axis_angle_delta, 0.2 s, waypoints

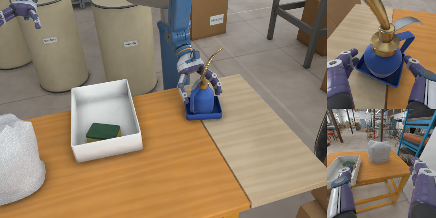R 630 -234 1125, 84 51 -18, 53 -84 9, 126, tips 0 -75 146, 12 74 147, -12 74 147. L 479 400 920, 50 63 -60, 78 -63 0, 104, tips 0 61 145, 12 -60 147, -12 -60 147. Camera 1258 711 1537, -67 -40 -63, -48 88 -5

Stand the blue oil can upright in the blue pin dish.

right position: 0.0 0.1 0.0; rotation: -0.22 0.05 -0.97 0.4; index: 0.0 0.0 0.0; middle: 0.0 0.0 0.0
left position: -1.6 -2.7 2.8; rotation: -0.66 0.46 0.59 4.5; gripper: 11.5; thumb: 0.0 0.5 0.0; index: 0.0 -0.5 0.0; middle: 0.0 -0.5 0.0
